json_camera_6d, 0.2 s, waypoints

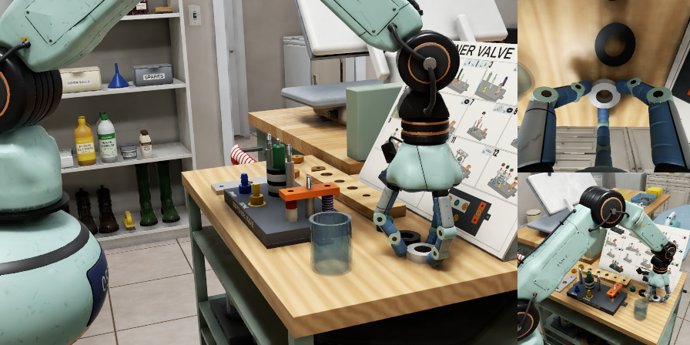R 222 102 812, 5 96 26, 98 1 -22, 37, tips 0 -26 146, 23 13 146, -23 13 146. Base. Camera 340, -5 -96 -26
{"arm": {"position": [0.222, 0.102, 0.812], "rotation": [0.211, -0.266, 0.941, 0.976, 0.008, -0.217], "gripper": 0.037, "thumb": [0.000, -0.026, 0.146], "index": [0.023, 0.013, 0.146], "middle": [-0.023, 0.013, 0.146]}, "base": [0.000, 0.000, 0.000]}

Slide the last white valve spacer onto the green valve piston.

{"arm": {"position": [0.221, 0.092, 0.809], "rotation": [0.212, -0.266, 0.941, 0.976, 0.008, -0.217], "gripper": 0.022, "thumb": [0.000, -0.017, 0.142], "index": [0.010, 0.006, 0.140], "middle": [-0.010, 0.005, 0.140]}, "base": [0.000, 0.000, 0.000]}
